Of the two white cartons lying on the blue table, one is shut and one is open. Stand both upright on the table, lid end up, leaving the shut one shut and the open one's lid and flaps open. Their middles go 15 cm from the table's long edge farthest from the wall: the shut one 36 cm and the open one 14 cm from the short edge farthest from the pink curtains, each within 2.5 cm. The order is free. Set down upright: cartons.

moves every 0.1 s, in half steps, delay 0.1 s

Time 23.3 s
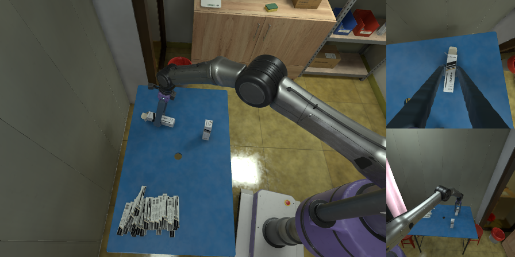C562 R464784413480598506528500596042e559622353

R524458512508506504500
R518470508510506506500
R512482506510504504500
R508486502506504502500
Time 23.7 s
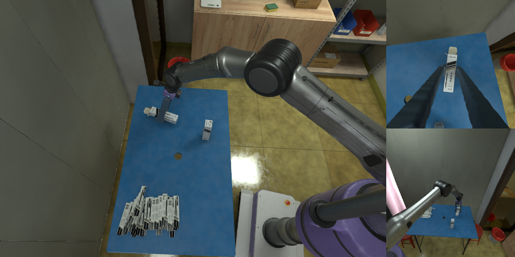C562 R469776416476596513532495594042e562607353

R504492500
hold
hold
hold
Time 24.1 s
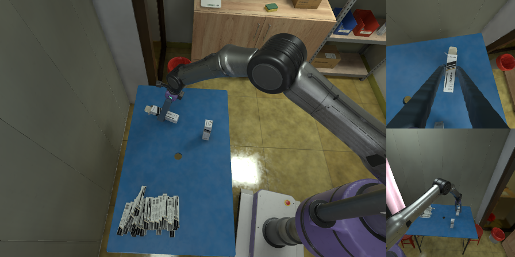C562 R470775416475596516534493594042e562604352

R514484506506502504500
R528470512510504508500
R532464510512504514500
R528474510514504516500
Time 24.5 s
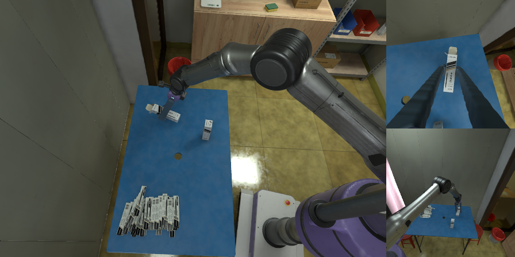C562 R473772418473594520536490593042e564597351

R526478512514502516500
R530474512514500522500
R538470515514500528500
R546470519512498530500
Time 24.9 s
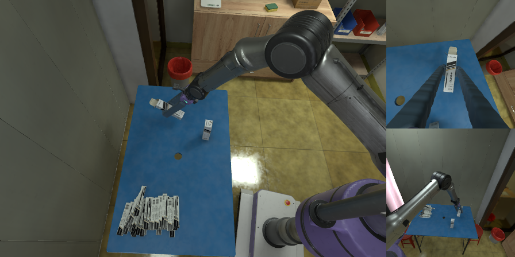C562 R479767420459586531539486591042e570586351

R548470519510496532500
R552470521510494534500
R558472523510492536500
R564476525507492538500
